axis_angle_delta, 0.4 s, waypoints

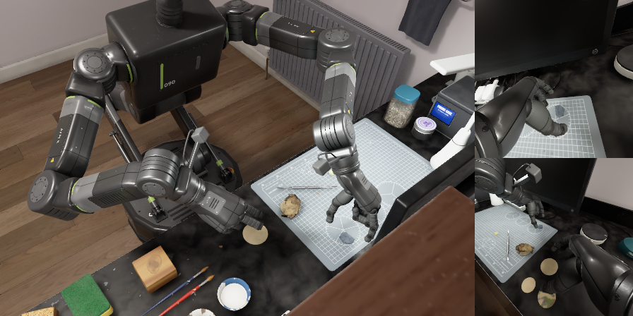R 590 -125 96, -16 49 -86, 95 30 0, 76, tips 15 0 124, 24 89 126, 6 93 125, -10 40 67, -21 39 59. L 748 61 50, 10 -27 -96, -94 -35 0, 51, tips 15 -2 124, 15 -92 125, 6 -44 74, -10 -40 66, -21 -40 59. Camera 972 -411 794, -54 39 -74, 59 81 0

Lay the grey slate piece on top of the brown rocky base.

right position: 0.8 4.7 -0.9; rotation: -0.72 -0.31 0.62 9.5; gripper: 6.4; thumb: 0.0 0.9 0.0; index: 0.0 -0.4 0.0; middle: 0.0 -0.6 0.0; ring: 0.0 0.0 0.0; little: 0.0 0.0 0.0
left position: -0.1 0.0 -0.7; gripper: 2.9; thumb: 0.1 -1.3 -1.8; index: 0.1 1.6 -1.8; middle: 0.0 0.0 0.0; ring: 0.0 0.0 0.0; little: 0.0 0.0 0.0
